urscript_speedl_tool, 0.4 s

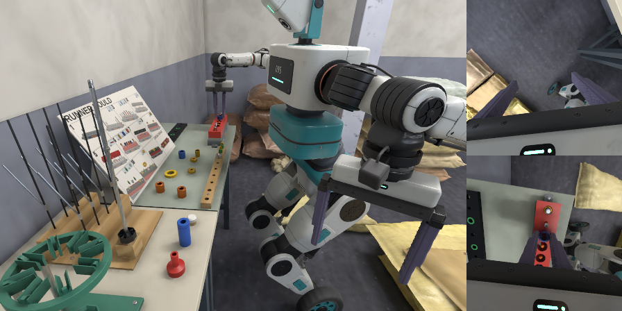R -63 358 1192, 0 100 0, 100 0 -8, 26. L 216 334 301, 0 100 0, -83 0 55, 128. Base. Camera 450, 0 44 90, 100 -1 0

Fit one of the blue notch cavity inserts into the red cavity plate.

speedl(in_tool([0.000, 0.000, 0.020, 0.00, 0.00, 0.00]), a=5) # right
rq_move(255) # right
speedl(in_tool([0.000, 0.000, 0.000, 0.00, 0.00, 0.00]), a=5) # left
rq_move(0) # left
set_base([0.000, 0.000, 0.000])
